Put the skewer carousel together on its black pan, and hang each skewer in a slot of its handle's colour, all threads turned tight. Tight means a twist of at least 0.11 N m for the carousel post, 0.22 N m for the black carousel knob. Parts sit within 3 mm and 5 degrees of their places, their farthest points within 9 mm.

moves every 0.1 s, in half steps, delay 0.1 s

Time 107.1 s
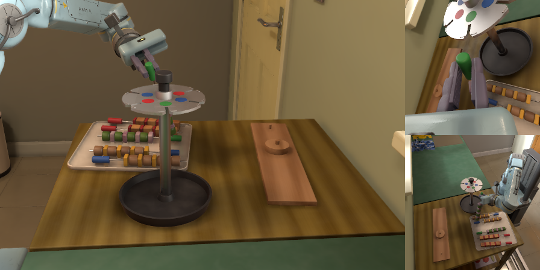C525 R475568470552536422415532458015e410536440

R520480486468466511500
R517484484468466513500
R514486487468468513500
R510490490473474510500
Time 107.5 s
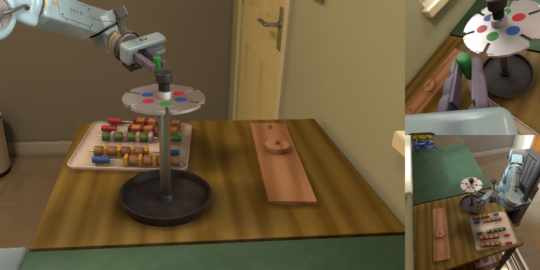C525 R479564467568522431428510432015e408532434

R505494495483482506500
hold
hold
hold
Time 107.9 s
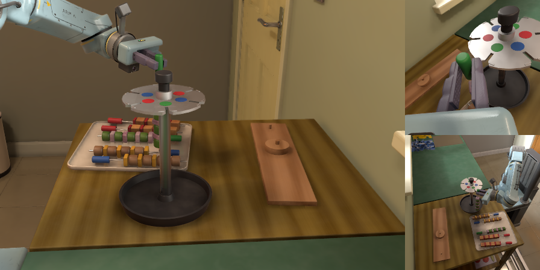C525 R480563466575517436435500424015e406529430

R504502481500500500500
R507504464
R506504458
R505504464
R504506469
